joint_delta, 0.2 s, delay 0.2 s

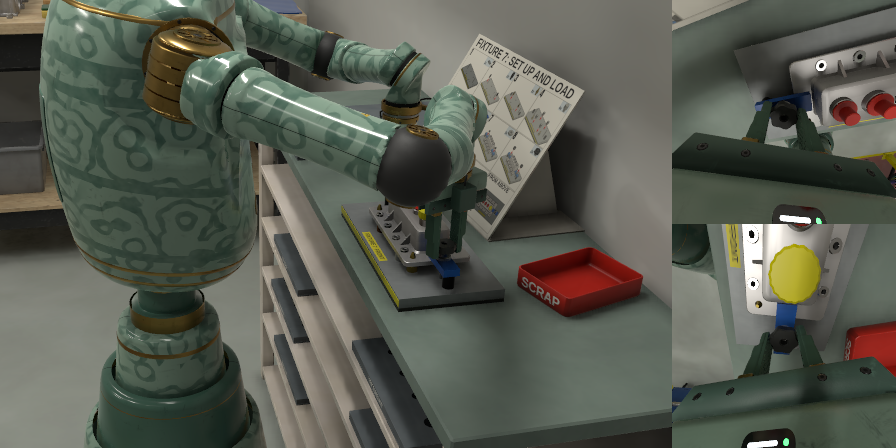R joints 83 39 -90 110 110 -104 -12, 434 -154 77, 0 0 -100, 90 43 0, 34. L joints 67 29 -72 111 112 -127 -79, 407 100 78, -1 0 -100, -34 -94 1, 34. Torso joints 353. Base. Camera 90 -1375 691, 13 90 -42, 99 -13 3

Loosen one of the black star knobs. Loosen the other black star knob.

R460496551500501448017490 L558509434497499570985467 B500500500
